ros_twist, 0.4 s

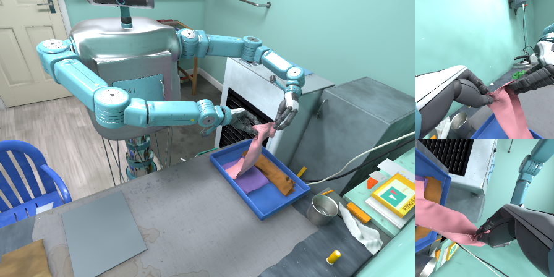R 476 306 294, 65 57 -50, -60 79 13, 0, tips 13 41 125, 23 48 125, 2 49 126. L 506 382 312, 8 -55 -83, -86 39 -34, 0, tips 15 -38 125, 21 -50 125, 4 -48 125. Base. Camera 945 -253 814, -62 46 -64, 53 84 9

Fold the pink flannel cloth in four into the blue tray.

right_twist: {linear: {x: 0.043, y: -0.005, z: -0.025}, angular: {x: 0.01, y: -0.06, z: -0.12}}
right_gripper: {position: 0.000}
right_thumb: {thumb_x: 0.000, thumb_y: 0.000, thumb_z: 0.000}
right_index: {index_x: 0.000, index_y: 0.000, index_z: 0.000}
right_middle: {middle_x: 0.000, middle_y: 0.000, middle_z: 0.000}
left_twist: {linear: {x: 0.054, y: -0.008, z: -0.022}, angular: {x: 0.00, y: 0.00, z: 0.00}}
left_gripper: {position: 0.000}
left_thumb: {thumb_x: 0.000, thumb_y: 0.000, thumb_z: 0.000}
left_index: {index_x: 0.000, index_y: 0.000, index_z: 0.000}
left_middle: {middle_x: 0.000, middle_y: 0.000, middle_z: 0.000}
cmd_vel: {linear: {x: 0.000, y: 0.000}, angular: {z: 0.000}}
